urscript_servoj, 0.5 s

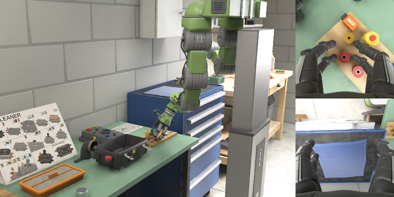R joints 47 17 83 17 109 160 -28, 421 -561 1157, 0 0 -100, 0 100 0, 126, tips 18 -74 147, 18 74 147, -18 74 147, -18 -74 147. L joints -51 2 25 58 114 108 -27, 439 -34 820, 37 37 -85, 71 -70 0, 38, tips 18 27 147, 18 -27 147, -18 -27 146, -18 27 146. Torso joints 811. Base. Camera -571 1535 1480, 55 -81 -23, -83 -56 1
servoj([0.8153, 0.2987, 1.4559, 0.2897, 1.9025, 2.8001, -0.4833]) # right
rq_move(0) # right
set_thumb([0.018, -0.074, 0.147]) # right
set_index([0.018, 0.074, 0.147]) # right
set_middle([-0.018, 0.074, 0.147]) # right
set_ring([-0.018, -0.074, 0.147]) # right
servoj([-0.8838, 0.0413, 0.4334, 1.0099, 1.9939, 1.8766, -0.4646]) # left
rq_move(179) # left
set_thumb([0.018, 0.027, 0.147]) # left
set_index([0.018, -0.027, 0.147]) # left
set_middle([-0.018, -0.027, 0.146]) # left
set_ring([-0.018, 0.027, 0.146]) # left
set_torso([0.811])
set_base([0.000, 0.000, 0.0000])

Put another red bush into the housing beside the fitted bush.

servoj([0.8141, 0.3017, 1.4535, 0.2890, 1.9021, 2.8000, -0.4824]) # right
servoj([-0.8819, 0.0443, 0.4279, 1.0052, 1.9967, 1.8696, -0.4605]) # left
rq_move(226) # left
set_thumb([0.018, 0.015, 0.147]) # left
set_index([0.018, -0.015, 0.147]) # left
set_middle([-0.018, -0.017, 0.146]) # left
set_ring([-0.018, 0.017, 0.147]) # left
set_base([0.000, 0.000, 0.0005])
